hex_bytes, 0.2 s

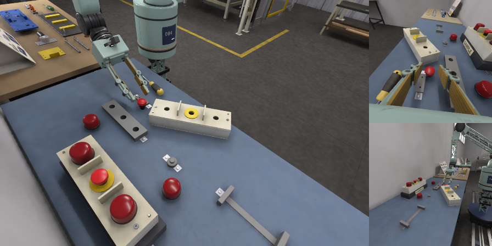R -161 496 616, 59 57 -57, -70 0 -72, 58. Base. Camera 569, 6 74 68, 100 -8 0

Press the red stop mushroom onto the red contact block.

7BC80182F7F4801809AB2800800800
